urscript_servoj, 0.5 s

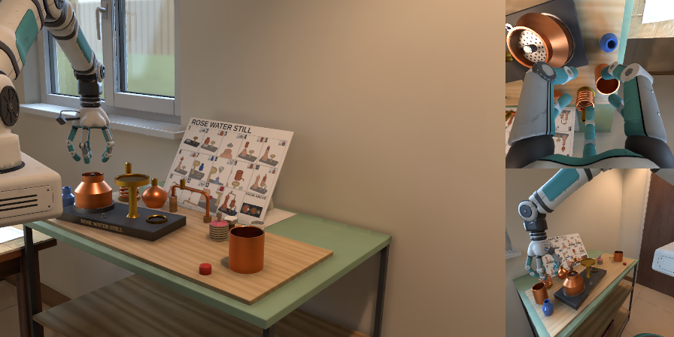R joints -52 49 72 0 60 4, 462 521 169, -1 -1 -100, 67 74 -1, 69, tips 0 -43 147, 40 -13 147, 25 34 147, -24 34 147, -40 -13 147. Torso joints 774. Base. Camera -105 -936 492, 62 75 -23, 78 -63 3
servoj([-0.9107, 0.8466, 1.2611, 0.0040, 1.0442, 0.0728])
rq_move(145)
set_thumb([0.000, -0.043, 0.147])
set_index([0.040, -0.013, 0.147])
set_middle([0.025, 0.034, 0.147])
set_ring([-0.024, 0.034, 0.147])
set_little([-0.040, -0.013, 0.147])
set_torso([0.774])
set_base([0.000, 0.000, 0.0000])

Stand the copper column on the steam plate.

servoj([-0.9358, 1.0484, 1.0006, 0.0053, 1.0941, 0.0964])
rq_move(133)
set_thumb([0.000, -0.046, 0.147])
set_index([0.043, -0.014, 0.147])
set_middle([0.027, 0.037, 0.147])
set_ring([-0.027, 0.038, 0.147])
set_little([-0.044, -0.014, 0.147])
set_base([0.000, 0.000, 0.0001])
